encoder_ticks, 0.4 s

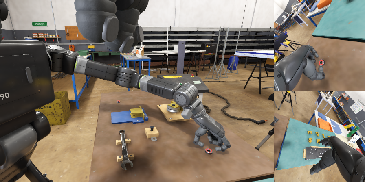R joints 112 43 -68 94 -101 102 -132, 493 -213 404, 0 0 -100, 100 0 0, 96, tips 15 -12 123, 21 106 124, 4 106 125, -13 107 122, -28 104 102. L joints 72 26 -71 53 56 -52 24, 689 218 13, 0 0 -100, -99 10 0, 22, tips 16 -21 106, 17 -73 107, 6 -44 74, -10 -40 66, -21 -39 60. Torso joints 327. Base. Camera 585 -291 394, -31 89 -32, 94 33 -1
3321,2539,1280,3117,895,3204,541,96,15,-12,123,21,106,124,4,106,125,-13,107,122,-28,104,102,2862,2347,1235,2650,2688,1452,2318,22,16,-21,106,17,-73,107,6,-44,74,-10,-40,66,-21,-39,60,327,0,0,2048

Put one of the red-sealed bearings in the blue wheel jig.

3322,2538,1280,3116,896,3205,541,96,15,-12,123,21,106,124,4,106,125,-13,107,122,-28,104,102,2858,2342,1212,2634,2697,1480,2321,23,16,-21,106,17,-73,107,6,-44,74,-10,-40,67,-21,-39,60,326,0,0,2048
